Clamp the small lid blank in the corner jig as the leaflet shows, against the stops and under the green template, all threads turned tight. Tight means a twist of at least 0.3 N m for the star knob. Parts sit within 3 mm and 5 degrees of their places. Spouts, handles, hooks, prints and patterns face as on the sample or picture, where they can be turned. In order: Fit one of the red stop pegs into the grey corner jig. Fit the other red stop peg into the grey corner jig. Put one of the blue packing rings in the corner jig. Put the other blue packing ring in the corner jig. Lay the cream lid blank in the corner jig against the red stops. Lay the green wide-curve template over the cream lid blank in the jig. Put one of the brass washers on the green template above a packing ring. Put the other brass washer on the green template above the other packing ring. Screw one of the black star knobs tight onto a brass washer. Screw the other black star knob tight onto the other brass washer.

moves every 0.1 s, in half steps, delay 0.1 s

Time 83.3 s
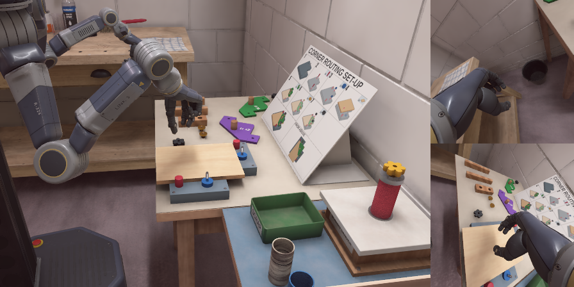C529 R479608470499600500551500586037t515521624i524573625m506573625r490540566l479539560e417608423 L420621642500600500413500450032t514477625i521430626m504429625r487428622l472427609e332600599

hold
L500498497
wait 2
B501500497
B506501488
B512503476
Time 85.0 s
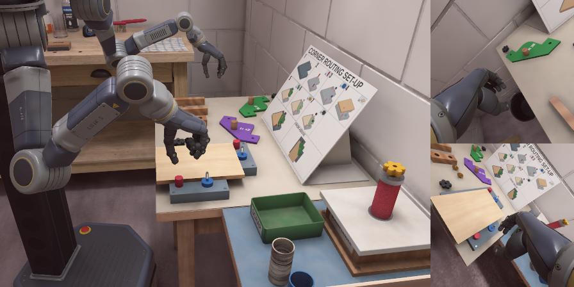C529 R485608429499600500582500557037t515521624i524573625m506573625r490540566l479539560e409608413 L504621609500600500400500492033t514477625i521430626m504429625r487428622l472427609e407600608

B526505446
B521504456
B516503467
B510502479
B504501491
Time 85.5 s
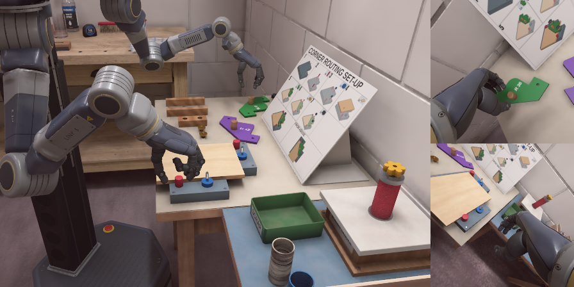C529 R481608410499600500592500540037t515521624i524573625m506573625r490540566l479539560e404608409 L535621583500600500401500511033t514477625i521430626m504429625r487428622l472427609e439601601

hold
hold
L496516508 B500500499
L496536514
L496550516
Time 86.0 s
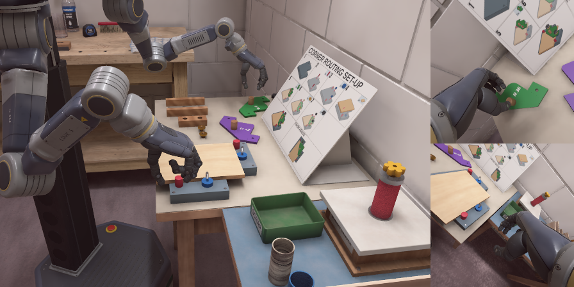C529 R480608409500600500592500538037t515521624i524573625m506573625r490540566l479539560e403608409 L537622582500600500401500513033t514477625i521430626m504429625r487428622l472427609e441601599

L496554514
L496548510
L496536504
L498518500
hold
